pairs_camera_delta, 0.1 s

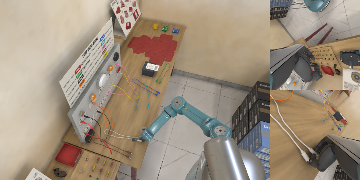R 59 353 1440, -1 71 70, -1 -70 71, 1, tips 18 34 107, 18 57 108, 6 44 74. L -152 578 978, -85 -4 52, -52 2 -85, 13, tips 17 -27 106, 18 -67 108, 6 -43 74. Base. Camera 1329, 0 -64 -77

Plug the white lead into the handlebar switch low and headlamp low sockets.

R: position x=+1 y=+3 z=+0 rotation rx=-0.3 ry=+0.1 rz=-0.3 grip=-1 thumb thumb_x=+1 thumb_y=+3 thumb_z=-2 index index_x=+1 index_y=-3 index_z=-2 middle middle_x=+0 middle_y=+0 middle_z=-3 | L: position x=+0 y=+0 z=+0 rotation rx=+0.0 ry=+0.0 rz=+0.1 grip=+1 thumb thumb_x=+0 thumb_y=+0 thumb_z=+0 index index_x=+0 index_y=+0 index_z=+0 middle middle_x=+0 middle_y=+0 middle_z=+0 | base forward=+0 left=+0 turn_left=+0.0
